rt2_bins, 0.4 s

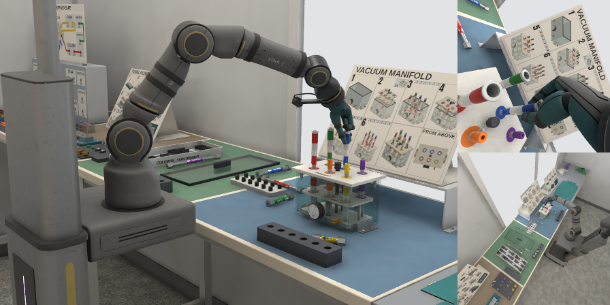R 579 -209 215, 10 -24 -97, 96 26 3, 7, tips 12 25 104, 13 52 106, 6 38 53. Base. Camera -653 -1241 553, 61 76 -23, 78 -63 0

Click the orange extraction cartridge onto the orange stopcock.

0 128 128 144 128 128 128 207 129 125 128 128 132 128 128 128 131 128 128 128
